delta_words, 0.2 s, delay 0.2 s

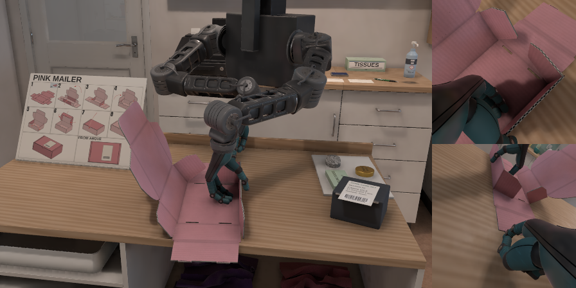R 80 535 1389, 3 100 5, -51 5 -86, 0, tips 32 78 94, 29 110 121, 5 41 64, -10 38 59. L 58 515 1050, 60 80 -4, 77 -59 -25, 39, tips 15 -20 124, 21 -74 125, 4 -73 125, -12 -75 121. Base. Camera 547, 0 34 94, 100 0 0

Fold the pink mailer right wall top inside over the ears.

R right 1 down 1 away 2 tipaway 0t500500500i500500500m500499501r500500500 L right 1 down 1 away 2 open 7t500499500i500500500m499484503r500500500 B500500500
